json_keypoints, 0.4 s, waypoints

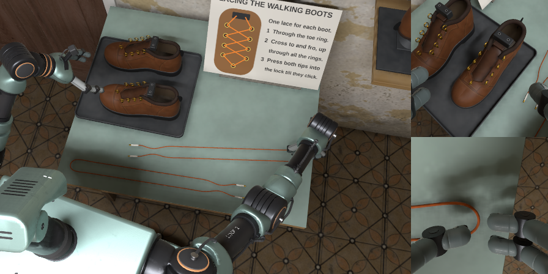R 598 -444 782, 0 0 -100, 27 -96 0, 14, tips 0 -16 130, 12 15 130, -12 15 130. L 520 231 1053, 48 -40 -78, -69 -73 -5, 100, tips 0 59 145, 12 -58 147, -12 -58 147. Base. Camera 41 -279 2144, 34 11 -93, 34 -94 1
{"right": {"points": [598.8, -443.6, 901.5, 593.8, -427.5, 781.5, 603.1, -460.4, 781.5], "thumb": [0.0, -16.5, 129.7], "index": [11.5, 14.8, 130.1], "middle": [-11.5, 14.8, 130.1]}, "left": {"points": [462.7, 278.9, 1147.3, 478.7, 187.5, 1050.5, 560.9, 274.4, 1056.2], "thumb": [0.0, 58.9, 145.5], "index": [11.5, -58.0, 146.6], "middle": [-11.5, -58.0, 146.6]}, "base": [0.0, 0.0, 0.000]}

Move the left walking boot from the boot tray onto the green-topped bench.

{"right": {"points": [600.0, -442.9, 890.4, 595.0, -426.8, 770.3, 604.3, -459.8, 770.4], "thumb": [0.0, -16.4, 129.7], "index": [11.5, 15.0, 130.1], "middle": [-11.5, 15.0, 130.1]}, "left": {"points": [463.2, 278.9, 1147.0, 479.1, 187.5, 1050.0, 561.4, 274.6, 1055.7], "thumb": [0.0, 59.3, 145.5], "index": [11.5, -58.5, 146.3], "middle": [-11.5, -58.5, 146.3]}}
